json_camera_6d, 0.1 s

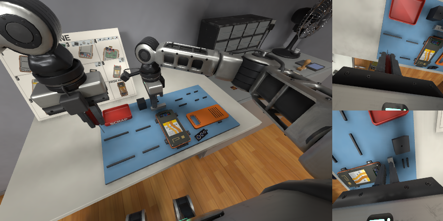R -51 -30 499, 0 68 73, -36 -68 64, 11. L -182 28 313, 0 67 74, 91 -30 27, 12. Base. Head -15 47. Camera 405, 0 -68 -74
{"right": {"position": [-0.051, -0.030, 0.499], "rotation": [-0.935, 0.262, -0.239, -0.355, -0.683, 0.639], "gripper": 0.011}, "left": {"position": [-0.182, 0.028, 0.313], "rotation": [-0.407, -0.676, 0.615, 0.913, -0.300, 0.275], "gripper": 0.012}, "base": [0.000, 0.000, 0.000], "head": [-0.259, 0.828]}

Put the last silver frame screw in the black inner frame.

{"right": {"position": [-0.055, -0.034, 0.508], "rotation": [-0.915, 0.299, -0.270, -0.402, -0.674, 0.620], "gripper": 0.010}, "left": {"position": [-0.182, 0.028, 0.313], "rotation": [-0.407, -0.675, 0.615, 0.913, -0.301, 0.274], "gripper": 0.000}, "base": [0.000, 0.000, 0.000], "head": [-0.262, 0.828]}
